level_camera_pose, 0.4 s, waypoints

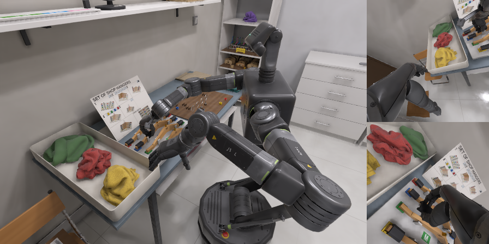R -188 674 869, 9 98 16, -90 1 45, 21, tips 15 28 124, 24 65 125, 6 64 125, -10 42 56, -22 42 51. L -43 513 482, 0 100 0, 99 0 -16, 96, tips 15 12 123, 21 -106 124, 4 -106 125, -13 -107 122, -28 -104 102. Base. Camera 806, 0 57 82, 100 0 0
R453668467509598516410501545021t500500500i500500500m500500500r500500500l500500500 L489628370500600500599500484096t500500500i500500500m500500500r500500500l500500500 B500500500

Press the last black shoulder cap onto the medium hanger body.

R451683463510599514416500554007t501516495i498493498m500492497 L489628371500600500599500483096
